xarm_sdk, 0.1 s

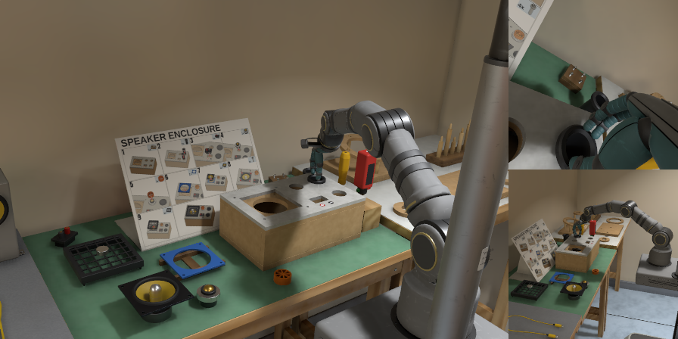R 654 -224 148, -1 0 -100, 87 -49 -1, 32, tips 13 17 104, 20 62 105, 6 62 105. Base. Camera -385 729 729, 76 -53 -38, -56 -83 5
arm.set_servo_cartesian([654.1, -224.3, 147.9, -179.5, 0.1, 60.4])
arm.set_gripper_position(336)
arm.move_thumb(12.9, 17.2, 104.2)
arm.move_index(20.1, 61.7, 105.4)
arm.move_middle(5.5, 61.6, 105.2)
base.move(0.0, 0.0, 0.0)

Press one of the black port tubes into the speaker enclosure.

arm.set_servo_cartesian([653.0, -224.1, 139.7, -179.5, 0.1, 60.4])
arm.set_gripper_position(351)
arm.move_thumb(13.0, 16.1, 104.3)
arm.move_index(20.2, 62.0, 105.4)
arm.move_middle(5.5, 61.9, 105.3)
base.move(0.1, 0.1, 0.0)
